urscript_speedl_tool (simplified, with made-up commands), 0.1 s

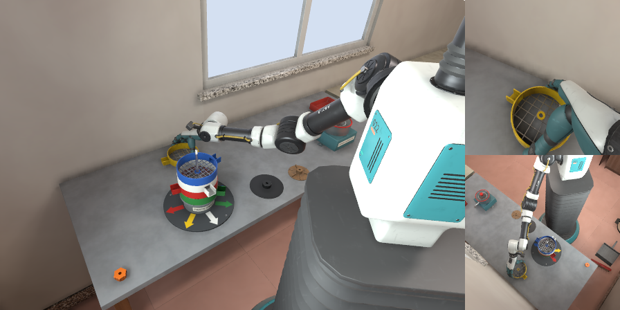R -182 768 949, -33 91 -26, -63 0 77, 96, tips 16 -23 117, 21 119 116, 4 118 119, -13 115 117, -28 108 99. Base. Camera 790, 2 63 78, 100 -3 0

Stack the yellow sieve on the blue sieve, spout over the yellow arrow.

speedl(in_tool([0.037, 0.002, -0.079, 0.00, 0.00, 0.00]), a=5)
rq_move(0)
set_thumb([0.000, 0.000, 0.000])
set_index([0.000, 0.000, 0.000])
set_middle([0.000, 0.000, 0.000])
set_ring([0.000, 0.000, 0.000])
set_little([0.000, 0.000, 0.000])
set_base([0.000, 0.000, 0.00])
